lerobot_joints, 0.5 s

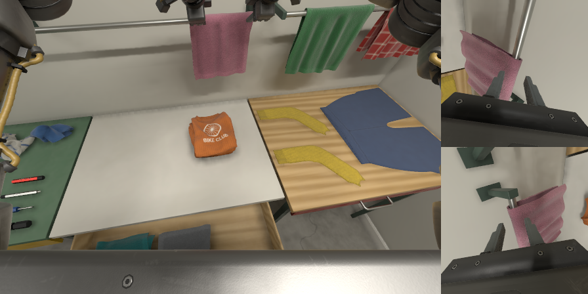R joints 112 12 -104 57 -46 -5 36, 830 -98 1351, 78 25 -57, -56 -10 -82, 42. L joints 120 0 -118 60 -55 -10 69, 802 73 1352, 82 3 -57, 56 10 82, 41. Torso joints 868. Base. Head 0 54. Camera 123 0 1554, 58 0 -81, 0 -100 0
{"right_j1.pos": 112.1, "right_j2.pos": 12.0, "right_j3.pos": -104.2, "right_j4.pos": 56.9, "right_j5.pos": -45.6, "right_j6.pos": -4.8, "right_j7.pos": 36.5, "right_grip.pos": 38, "left_j1.pos": 119.7, "left_j2.pos": 0.2, "left_j3.pos": -117.9, "left_j4.pos": 59.8, "left_j5.pos": -55.2, "left_j6.pos": -10.1, "left_j7.pos": 69.2, "left_grip.pos": 38, "t1.pos": 867.8, "forward.pos": 0.0, "left.pos": 0.0, "turn_left.pos": 0.0, "pan.pos": 0.0, "tilt.pos": 54.4}

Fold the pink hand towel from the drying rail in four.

{"right_j1.pos": 108.9, "right_j2.pos": 7.5, "right_j3.pos": -105.6, "right_j4.pos": 46.4, "right_j5.pos": -42.6, "right_j6.pos": -1.3, "right_j7.pos": 32.6, "right_grip.pos": 38, "left_j1.pos": 116.0, "left_j2.pos": -1.5, "left_j3.pos": -119.5, "left_j4.pos": 52.4, "left_j5.pos": -51.9, "left_j6.pos": -8.7, "left_j7.pos": 65.0, "left_grip.pos": 38, "t1.pos": 867.9, "forward.pos": 0.0, "left.pos": 0.0, "turn_left.pos": 0.0, "pan.pos": 0.0, "tilt.pos": 54.4}
